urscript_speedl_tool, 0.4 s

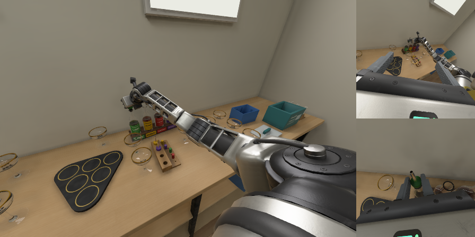R -267 288 595, -57 59 57, 71 0 71, 27. L -379 -42 -21, 24 33 91, 97 -19 -18, 110. Base. Head -42 32. Camera 527, 0 53 85, 100 0 0

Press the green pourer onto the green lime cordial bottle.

speedl(in_tool([-0.055, -0.001, 0.040, 0.00, 0.01, 0.00]), a=5) # right
rq_move(255) # right
speedl(in_tool([0.000, 0.000, 0.000, 0.00, 0.00, 0.00]), a=5) # left
rq_move(0) # left
set_base([0.000, 0.000, 0.000])
set_head([0.00, 0.00])
